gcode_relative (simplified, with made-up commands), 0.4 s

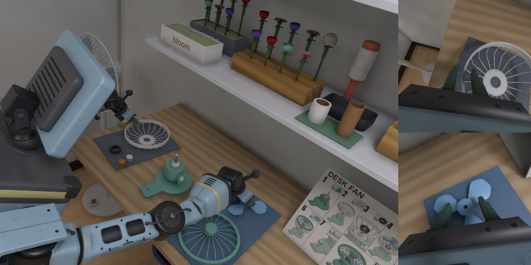R 828 -213 47, 62 -1 -78, -2 -100 0, 62. L 645 431 62, 61 11 -78, 18 -98 0, 30. Base. Camera 55 -749 967, 53 62 -58, 81 -57 14

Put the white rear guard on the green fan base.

T1 G91 G1 X1.6 Y0.3 Z-9.0
T2 G91 G1 X2.1 Y-0.1 Z-8.6
